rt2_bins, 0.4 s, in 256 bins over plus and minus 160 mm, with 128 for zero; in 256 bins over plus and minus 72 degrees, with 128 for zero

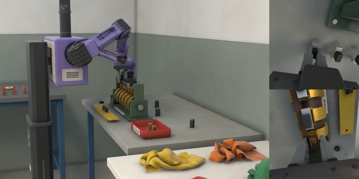R 427 151 991, 0 0 -100, -100 7 0, 30. L 529 295 870, 0 0 -100, -100 7 0, 12. Base. Camera -384 -2103 1356, 36 92 -17, 93 -37 0

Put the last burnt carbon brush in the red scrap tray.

0 128 128 127 128 128 128 173 128 128 128 128 128 128 255 128 128 128
